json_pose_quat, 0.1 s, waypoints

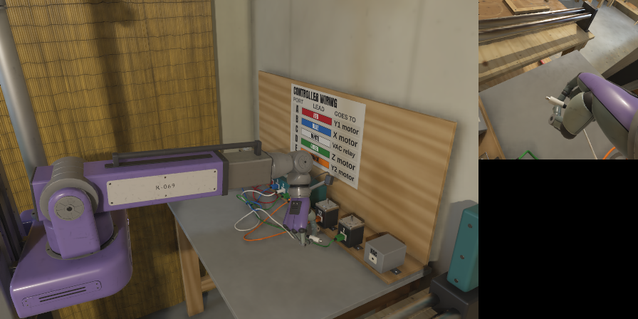R 641 -56 96, 42 -8 -91, -77 -57 -30, 0, tips 18 36 104, 19 57 104, 7 32 70, -8 28 64, -17 31 56. Base. Camera 195 -793 716, 28 88 -39, 95 -32 -4
{"arm": {"position": [0.641, -0.056, 0.096], "rotation": [0.066, -0.861, 0.461, -0.206], "gripper": 0.000, "thumb": [0.018, 0.036, 0.104], "index": [0.019, 0.057, 0.104], "middle": [0.007, 0.032, 0.070], "ring": [-0.008, 0.028, 0.064], "little": [-0.017, 0.031, 0.056]}, "base": [0.000, 0.000, 0.000]}

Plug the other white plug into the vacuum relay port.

{"arm": {"position": [0.653, -0.117, 0.091], "rotation": [0.064, -0.874, 0.437, -0.202], "gripper": 0.001, "thumb": [0.020, 0.048, 0.097], "index": [0.022, 0.045, 0.096], "middle": [0.007, 0.033, 0.069], "little": [-0.016, 0.031, 0.057]}}
